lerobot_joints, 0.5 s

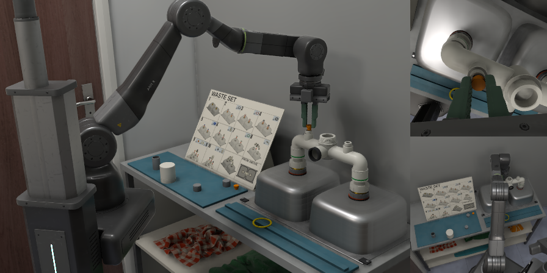R joints 57 50 51 0 79 135, 359 -574 285, 0 0 -100, -20 -98 0, 17. Torso joints 470. Base. Camera -1184 -648 781, 91 24 -33, 24 -97 -5
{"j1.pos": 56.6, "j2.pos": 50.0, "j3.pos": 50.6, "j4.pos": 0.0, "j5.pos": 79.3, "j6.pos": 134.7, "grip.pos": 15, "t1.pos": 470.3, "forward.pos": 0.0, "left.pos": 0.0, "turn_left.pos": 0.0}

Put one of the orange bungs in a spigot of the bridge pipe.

{"j1.pos": 56.7, "j2.pos": 51.0, "j3.pos": 52.0, "j4.pos": 0.0, "j5.pos": 77.0, "j6.pos": 134.6, "grip.pos": 7, "t1.pos": 470.0, "forward.pos": 0.0, "left.pos": 0.0, "turn_left.pos": 0.0}
